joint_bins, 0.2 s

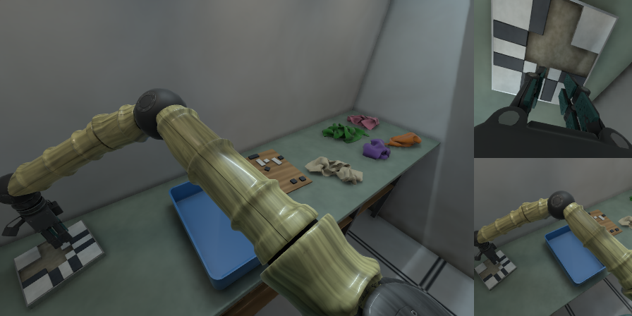R joints 105 -4 55 72 -62 -63 -40, 797 221 73, 1 0 -100, 97 25 1, 36. Torso joints 663. Base. Camera 123 -49 706, 66 -46 -60, -57 -82 0

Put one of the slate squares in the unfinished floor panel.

138 140 128 142 130 127 130 81 129 128 128 128
